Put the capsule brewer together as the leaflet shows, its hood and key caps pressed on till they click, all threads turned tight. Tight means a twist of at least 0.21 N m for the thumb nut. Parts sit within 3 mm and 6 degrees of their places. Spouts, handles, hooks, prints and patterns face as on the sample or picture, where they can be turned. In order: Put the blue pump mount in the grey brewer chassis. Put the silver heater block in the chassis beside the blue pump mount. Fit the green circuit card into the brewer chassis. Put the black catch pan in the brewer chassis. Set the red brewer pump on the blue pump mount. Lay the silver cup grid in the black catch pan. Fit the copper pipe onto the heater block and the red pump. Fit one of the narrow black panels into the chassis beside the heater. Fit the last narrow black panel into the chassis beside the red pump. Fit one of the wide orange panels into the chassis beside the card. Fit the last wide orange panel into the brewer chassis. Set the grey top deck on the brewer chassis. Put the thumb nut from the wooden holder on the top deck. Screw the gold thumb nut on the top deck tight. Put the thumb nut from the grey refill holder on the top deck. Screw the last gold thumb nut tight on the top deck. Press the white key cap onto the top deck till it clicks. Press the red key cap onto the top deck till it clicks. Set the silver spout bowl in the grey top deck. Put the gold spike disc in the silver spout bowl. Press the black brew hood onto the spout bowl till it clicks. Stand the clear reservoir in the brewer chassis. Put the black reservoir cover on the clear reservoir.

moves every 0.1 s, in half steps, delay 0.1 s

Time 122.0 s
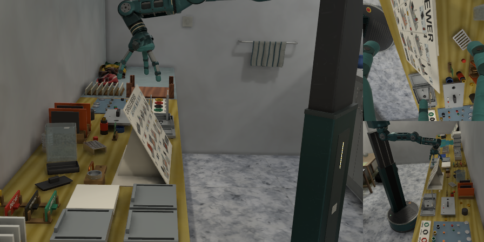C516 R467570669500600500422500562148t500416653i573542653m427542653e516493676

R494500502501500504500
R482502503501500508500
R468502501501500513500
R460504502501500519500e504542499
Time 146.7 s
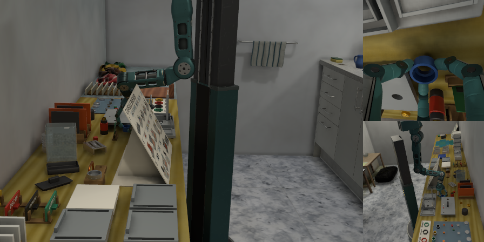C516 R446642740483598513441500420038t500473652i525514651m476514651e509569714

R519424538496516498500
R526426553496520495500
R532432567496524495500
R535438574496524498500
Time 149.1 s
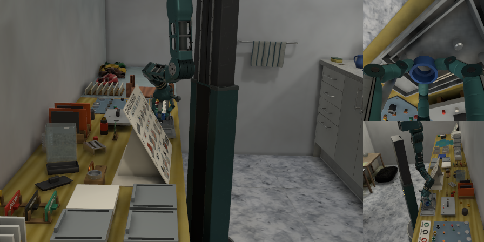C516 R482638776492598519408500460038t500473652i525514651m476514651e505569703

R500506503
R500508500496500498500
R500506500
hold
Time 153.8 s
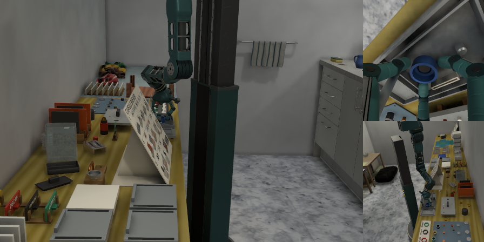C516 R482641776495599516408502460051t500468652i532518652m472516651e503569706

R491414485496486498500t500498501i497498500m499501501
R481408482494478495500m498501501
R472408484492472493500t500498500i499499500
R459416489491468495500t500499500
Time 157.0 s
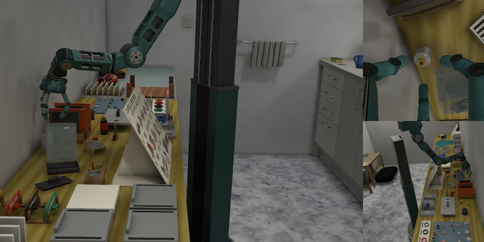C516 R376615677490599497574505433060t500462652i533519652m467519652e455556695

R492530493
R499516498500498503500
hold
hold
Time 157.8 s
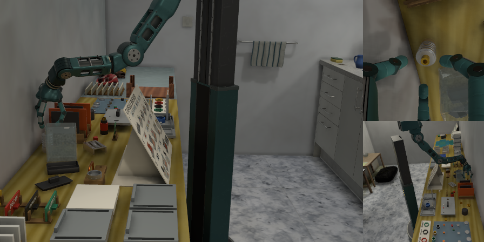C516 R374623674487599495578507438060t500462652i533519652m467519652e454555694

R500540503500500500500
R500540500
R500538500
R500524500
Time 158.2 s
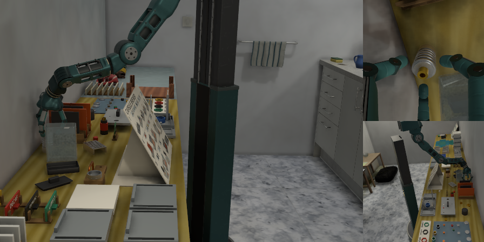C516 R374632675488599495578507437060t500462652i533519652m467519652e451552693

hold
hold
Rt500503500i498499500m502499500
Rt500505500i496498500m504498500
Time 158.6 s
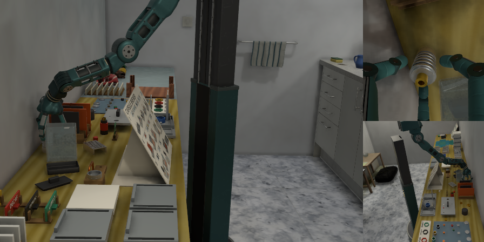C516 R374635675487599495578507437060t500462652i533519652m467519652e449551692

Rt500505500
Rt500505500i496498500m504498500
Rt500505500i496498500m504498500
Rt500505500i496498500m504498500
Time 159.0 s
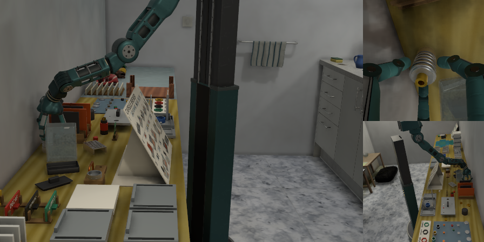C516 R374635675487599495578507437049t500468652i529517652m471517652e449551692

Rt500505500i496498500m504498500
Rt500505500i496498500m504498500
Rt500500499i496498500m499500500
Rt500499500i496498500
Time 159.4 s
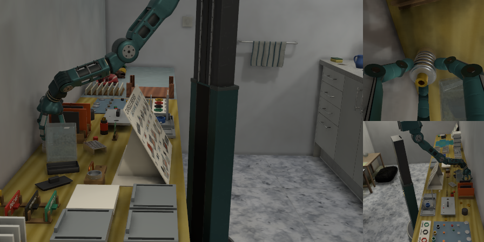C516 R374635675487599495578507437041t500473653i525514652m474515653e449551692

Rt500503499i498499499m503498499
Rt500510498i492496497m510494497
Rt500514495i486492493m516491493
Rm515491494
Rt500510496i489494495m512493495
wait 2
R500482500500502500500
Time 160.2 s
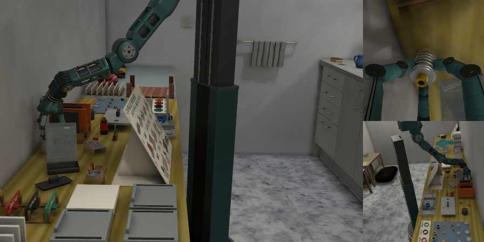C516 R374635675487599495577507437038t500474652i523513652m475514652e449551692

R504462502499504498500
R514446512499510496500i489494495m513493495
R530436525498518491500i490494496m512494496
R549432538496526488500t500511496i488493495m514493495
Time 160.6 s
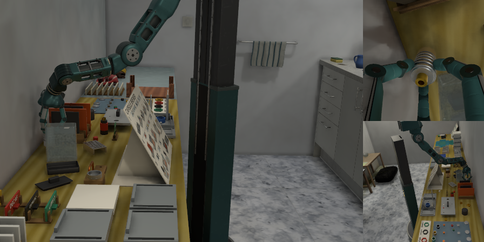C516 R376627676489599496574505433038t500474652i523513652m475514652e453554694

R565436548493530485500t500512495i486492494m516492494
R576444555492532483500t500514494i485491493m517491492
R578448558491532485500
R581456561490532487500m517491493
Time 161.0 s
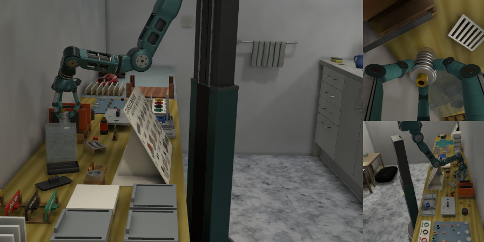C516 R391614687498600491557494418037t500474652i523513652m475514652e462561701

R583466565493532491500m517491493
R587476567495530494500
R586482568499530498500m517491493
R586488568501530502500m517492493
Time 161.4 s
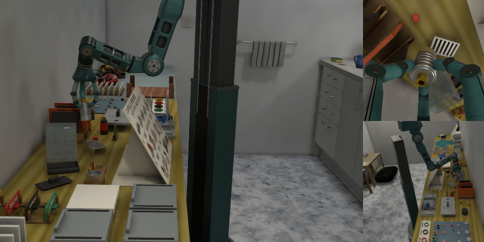C516 R409607700500599486537487408037t500474652i523513652m475514652e474566708

R587490569503530500500m517492493
R587492569503528500500m518492493
R584494569501528502500m518492493
R586494568500530500500m518492493
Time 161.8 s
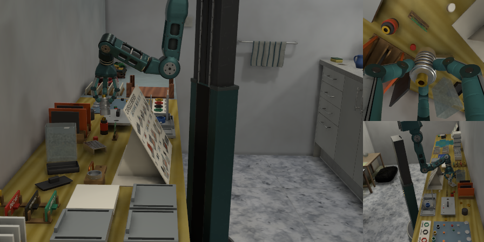C516 R427605715495599488517488402037t500474652i523513652m475514652e491569714

R587492567502532499500m518492493
R589492565500532497500m518492493
R589492563499532496500m518492493
R591490558499534496500m518492493
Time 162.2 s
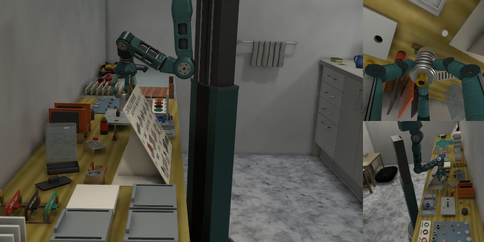C516 R446604729493599488493488401037t500474652i523513652m475514652e508569715

R593490554501536494500m518492493
R596490549502538493500i485492494m518492492
R597492544507540492500m518492492
R598498541512540493500i485492494m518492492
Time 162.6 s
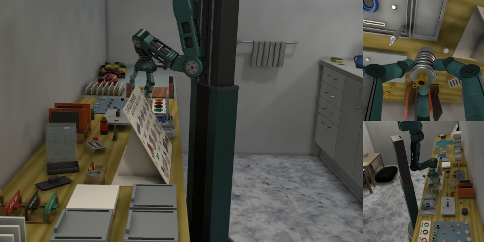C516 R466602740493599490466488407037t500474652i523513652m475514652e520566707

R592506540516540495500i485492493m518492492
R575516541520536497500i485492493m518492492
R550524542519532498500i485492493m518493492
R524538544516528498500i485492493m518493492
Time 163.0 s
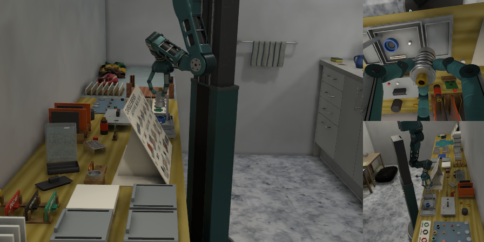C516 R484604749495600503441499419037t500474652i523513652m475514652e525562693

R503552546513524497500i485492493m518493492
R486562541510520500500i485492493m518493492
R482564532507514499500i485492493m518493492
R489552519504508499500i485492493m518493492
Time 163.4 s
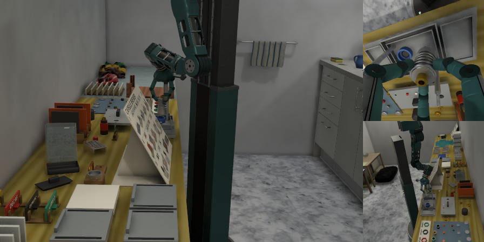C516 R484616758496599512428506431037t500474652i523513652m475514652e521563692

R495534506i485492493m518493492
R498516501i485492493m519493492
Ri485492493m519493492
R500498500i485492493m519493492
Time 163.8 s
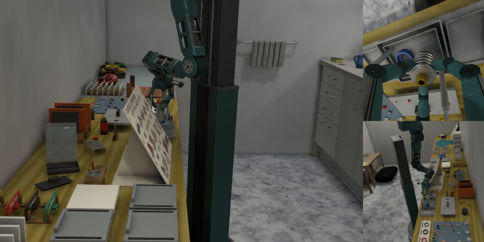C516 R483623760497599513427507432037t500474652i523513652m475514652e519564694

Ri485492493m519493492
Ri485492493m519493492
R500504497i485492493m519494492
R502508496498500501500i485492493m519494492
Ri485492493m519494492
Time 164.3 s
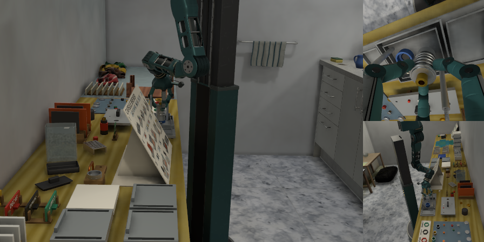C516 R483623760497599513427507432037t500474652i523513652m475514652e519564694

R502500499i485492493m519494492
Ri485492493m519494492
Ri485492493m519494492
Ri485492493m519494492
R500502500i485492493m519494492
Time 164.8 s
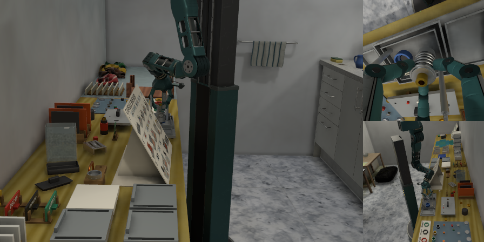C516 R483624759497599513427506432037t500474652i523513652m475514652e519564694

R500506500i485492493m519494492
R500508500i485492493m519494492
R500510500i485492493m519494492
Ri485492493m519494492
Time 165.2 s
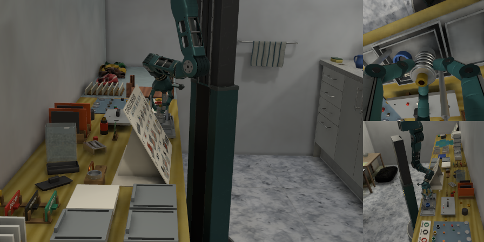C516 R483626759497599513427506432037t500474652i523513652m475514652e519564694

Rt500513495i485492493m519494492
R500498500i484492493m519494492
Ri484492493m519494492
R500500500i484492493m519494492
R500506500i484492493m519494492
R500514500i484492493m519494492
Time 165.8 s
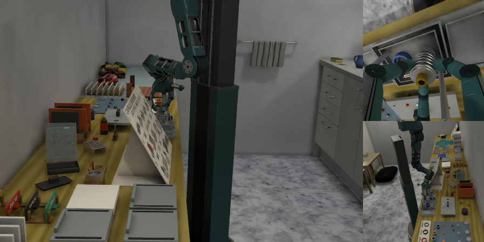C516 R483627759497599513427506432037t500474652i523513652m475514652e519564694

R500518500i484492493m519494492
R500518500i484492493m519494492
R500510500i484492493m519494492
Ri484492493m519494492
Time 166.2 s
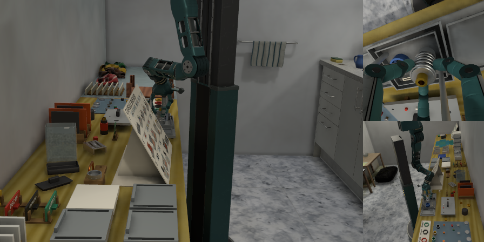C516 R483630760497599513427506432037t500474652i523513652m475514652e518564694

Ri484492493m519495492
Ri484492493m519495492
Ri484492493m519495492
Ri484492493m519495492
R502500499i484492493m519495493
Ri484492493m519495493
Ri484492493m519495493
R500500500i484492493m519495493
Rm519495492
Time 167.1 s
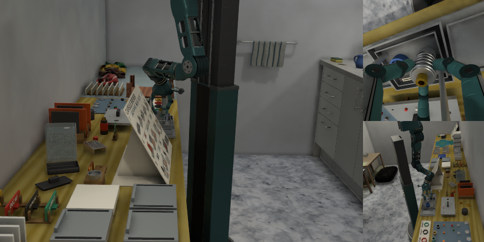C516 R483630759497599513427506432037t500474652i523513652m475514652e519564694

Rt500510497i488494495m514495495
Rt500503499i496498499m505499499
Rt500499500i501500500m499500500
Rt500499500i501501500
Rt500498500i501501500m499501500
Rt500498500i502501500m498501500
Rt500494500i505503500m496502500
Rm496503500
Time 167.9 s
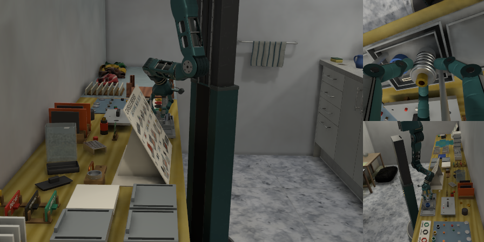C516 R483630760497599513427506432043t500471652i525514652m473516652e518564694

Rm498501500
hold
Rt500499500m501499500
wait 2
R500476500
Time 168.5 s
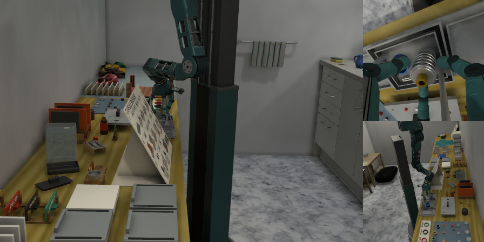C516 R483630760497599513427506432052t500466653i529517652m470517652e518564694

R500452500500502500500
R500440497500506500500
R502444493498510501500
R503460488496518505500
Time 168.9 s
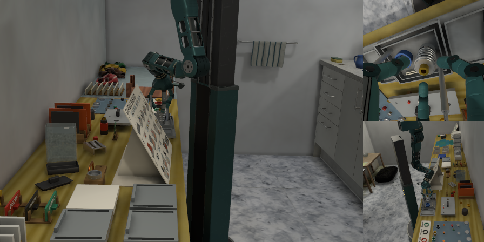C516 R483622759497599513425506434052t500466653i529517652m470517652e519564694

R503478485496528508500t500503500i498499500m502499500
R503492478493540511500t500509500i493496500m507496500
R504502472493548513500t500512500i490494500m510494500
R502512470493552518500t500512500i490494500m510494500
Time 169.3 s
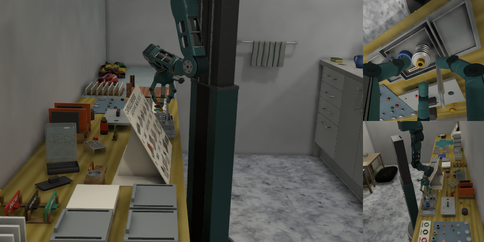C516 R484616756493599511413500450046t500469653i527516653m472516652e518564694

R501520469493556518500t500503499i496498499m504498499
R500524467493556518500t500507497i491495496m509495496
R495528468495556519500t500501500i499500500m501500500
R489530470496556521500t500505499i495497498m505497498
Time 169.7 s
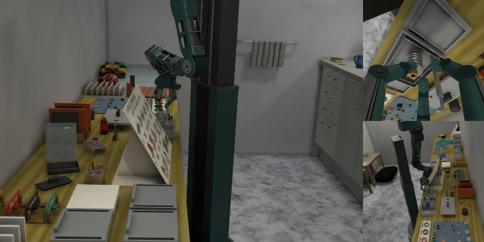C516 R484620749485598511402486488025t500479651i518510651m482511651e518563691

R485530474498556520500t500507497i491495496m509495496
R479528476496556518500t500499501i501500501m499500501
R473526475495556516500t500499501i500500501m500500501
R469522476494556515500t500503499i496498499m503498499
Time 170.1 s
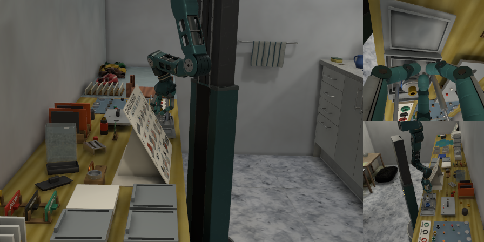C516 R480626743477596517409472530011t500485650i511506649m489507649e520562688

R464518477491558515500t500498501i503502502m497502502
R458512479489558511500
R453506478489558509500
R449500476486556505500
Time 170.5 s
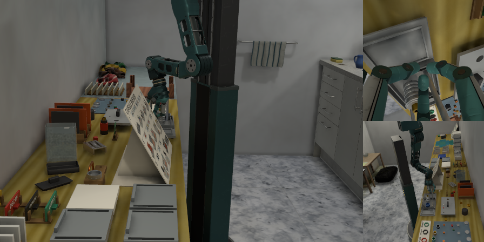C516 R473630738476595522432467566017t500483652i514508652m485508652e522563692

R448494475485556504500
R443486476483556501500
R439482477480556498500
R436476476479556496500
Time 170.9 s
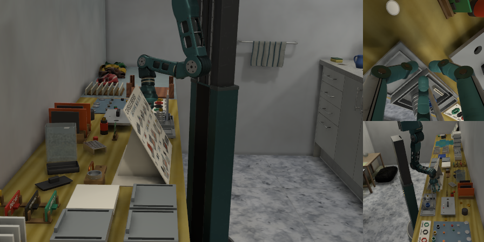C516 R461629733483596521467474591022t500481652i516510652m483510652e520565700

R434474478479556496500
R434472478479556496500
R434474478481556495500
R437478478484552495500
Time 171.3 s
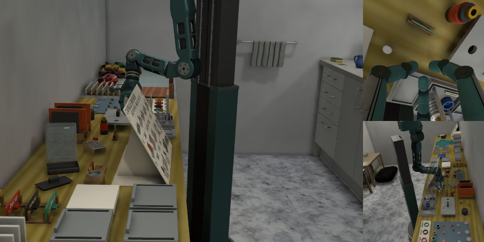C516 R448624727493599511506489599022t500481652i517510652m483510652e511568708

R443486479485548497500
R455502484489540499500
R469516489492530499500
R482526493494516499500
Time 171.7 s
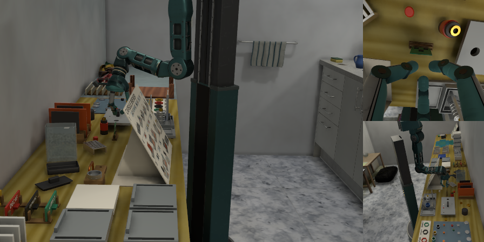C516 R435621723499600502540499592022t500481652i517510652m483510652e504569713

R493526498497506500500
R499516498500502500500
R500506500
hold
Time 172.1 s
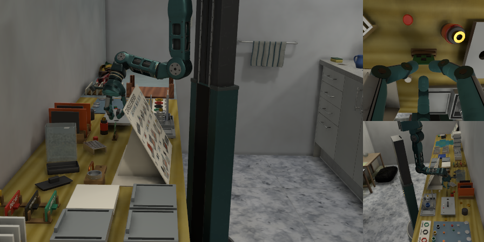C516 R433626722500600499547501588022t500481652i517510652m483510652e503570713

hold
R500518500
R498536501501500502500
R498544501
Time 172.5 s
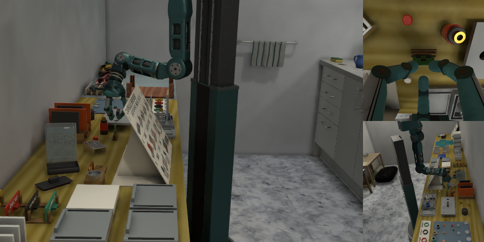C516 R433627722500600500547500588022t500481652i517510652m483510652e503569713

R500540500
R500526500
hold
hold
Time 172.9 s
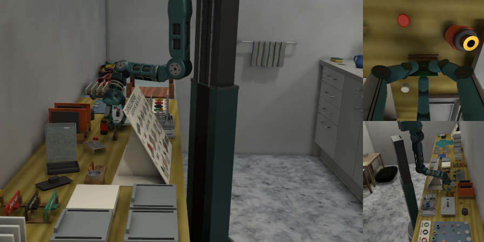C516 R433635722499600500547500588022t500481652i517510652m483510652e502570713

Rt500502500i498499500m502499500
Rt500504500i496497500m504498500
Rt500505500m504497500
Rt500504500i495497500m505497500
Rt500504500i495497500m505497500
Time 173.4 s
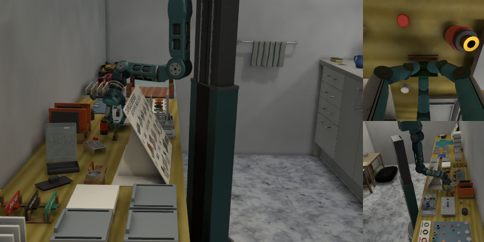C516 R433636722499600500547500588015t500485652i514508653m486508653e503570713

Rt500504500i495497500m505497500
Rt500504500i495497500m505497500
Rt500505500i495497499m501500499
Rt500503499i495497497m506497497
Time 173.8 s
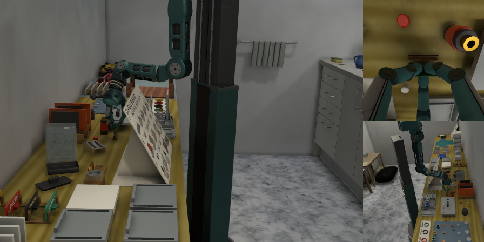C516 R433635722499600500547500588005t500489653i509505653m490506654e503570713

Rt500510494i485492490m517490489
R500500500t500517489i477487482m525485482
Rt500518488i475486480m527484479
hold
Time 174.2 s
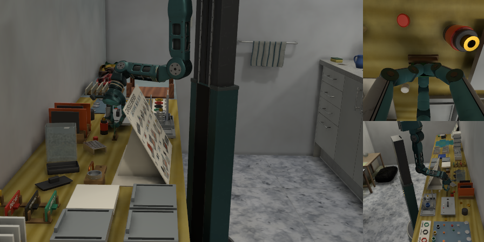C516 R433636722499600500547500588000t500493651i506503652m491505653e503570713

Rt500517489m526485480
hold
hold
R497480500
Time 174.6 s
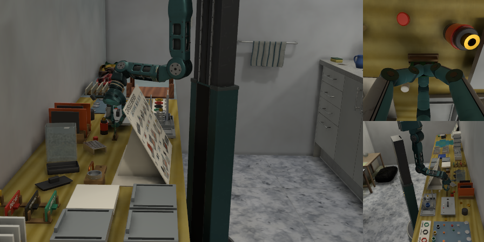C516 R433635722500600500547500588000t500493651i505503651m493504652e503570713

R497462500
R498454504502492503500
R501456507505482504500
R506466511508470504500
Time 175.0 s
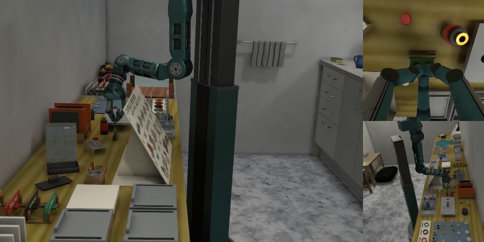C516 R433628722499600501544499590000t500493650i505503651m493504652e503569713

R510476513511460507500
R513486517515450506500
R516494521518446507500
R516498521519444508500
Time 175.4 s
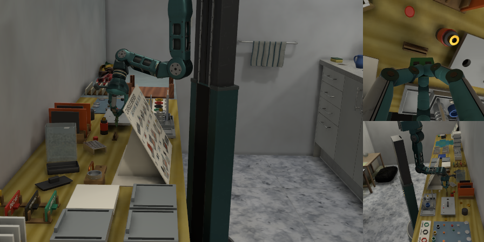C516 R435623726492599509513492599000t500494650i505503651m493504652e503569713

R516500521522444508500
R516500521523444510500
R514500522524444512500
R513498523526446510500
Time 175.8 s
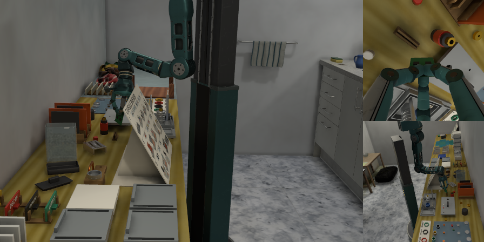C516 R438623731479596519474475593000t500494650i505503651m493504652e506569712

R513494523526446510500
R512492526527446509500
R511490530526446508500
R510488533525444503500
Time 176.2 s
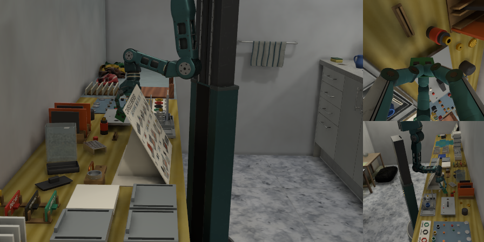C516 R441622736463589525443456569000t500494650i505503651m493504652e512568709

R508490537523442500500
R508494539522442496500
R506498541520444490500
R503500543517444487500
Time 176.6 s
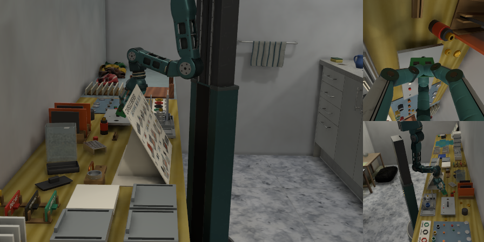C516 R443620745453586521420449532000t500494650i505503651m493504652e514568707

R504500545515444483500
R508500547513444477500
R514500545510444474500
R523498543508446471500
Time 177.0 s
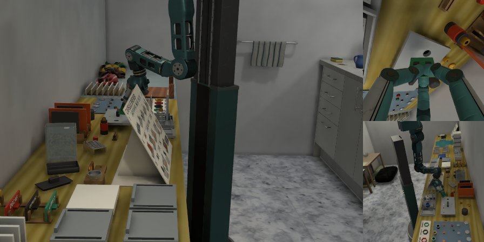C516 R444620754459590511409460491000t500494650i505503651m493504652e507569709

R532496544504448469500
R539494543504448469500
R543494542504446469500
R548494539504444472500
